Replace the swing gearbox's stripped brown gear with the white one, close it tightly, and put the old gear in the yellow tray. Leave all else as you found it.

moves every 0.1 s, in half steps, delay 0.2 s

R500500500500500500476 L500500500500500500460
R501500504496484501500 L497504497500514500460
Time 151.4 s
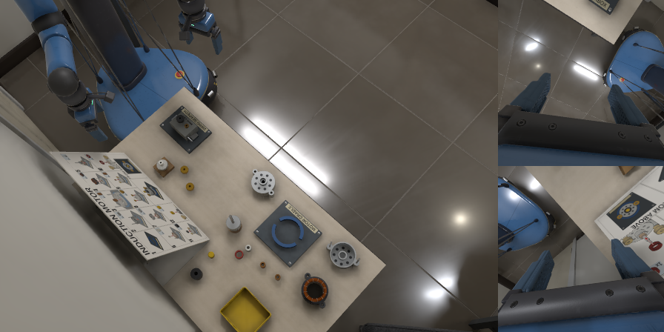C568 R361804408505600497524496403094e325769478 L441791466502600494411504545094e405759536

R504502507492458502500 L492508492501538498460
R507506511488436503500 L486514485503562497500
R508508515485420506500 L483518480503578497460
R510508516483410506500 L482520476503586497470
R512508516483408504500 L482520476503590495500
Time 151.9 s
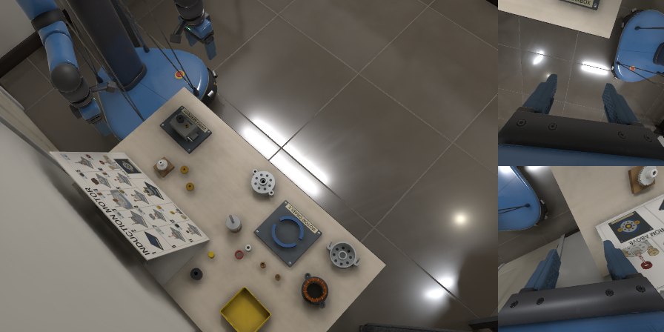C568 R363806411505599489571489431070e323770483 L438795462501600496445504583053e405758535

R510508516483408504500 L482520478501590498500
R510508516483408506500 L480520478501588498500
R510508516482410511500 L480520478501588498500
R510508516479410515500 L482520478503590497500
R510508516475410516500 L482520476501590498500
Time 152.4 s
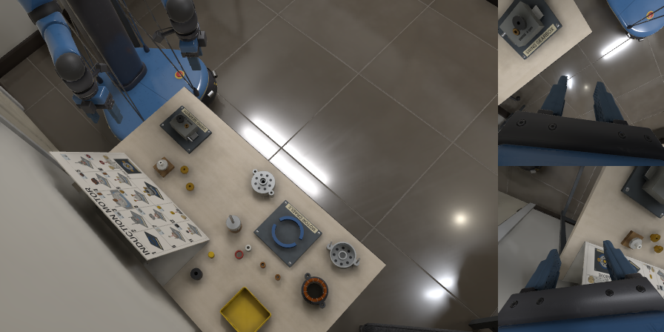C568 R366808415511597479599491513070e318770492 L433800456501600497528502596044e403756531

R510508516475412516500 L482522476502590500500
R510508516476412518500 L480520478502590500500
R512508516476412518500 L480518478502588500500
R512508516476412520500 L483518482502576500500
R510506516475412523500 L487514483502560500500
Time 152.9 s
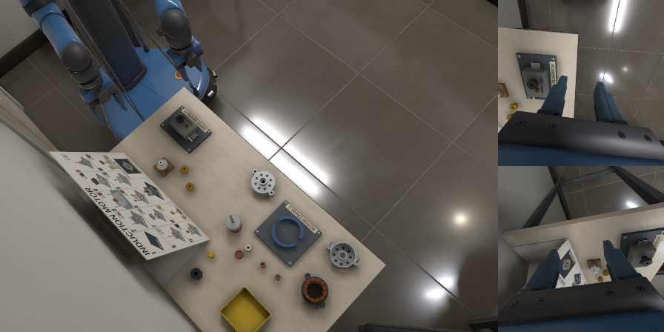C568 R369810419517594469561515578070e312769500 L428806450500600499587500549044e402753526

R510506516471414526500 L493508489500538500500
R512508516469416526500 L497502497500516500500
R510508516468418529500
R511508518468418529500
R513506517468416529500
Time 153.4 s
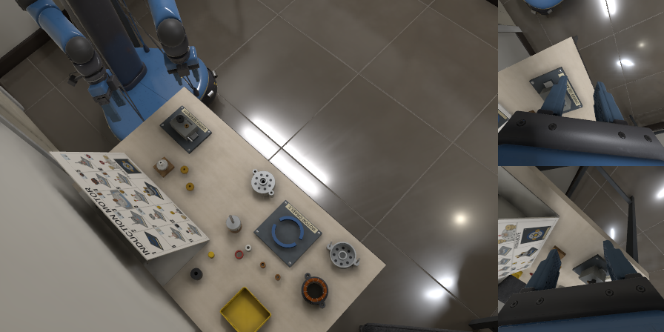C568 R372813424523589460479544587070e305768506 L426808448500600501598500520044e402752523

R510506516468416529500
R510508516466420531500
R510508516464422536500
R511506518460424537500
R513506517460424537500
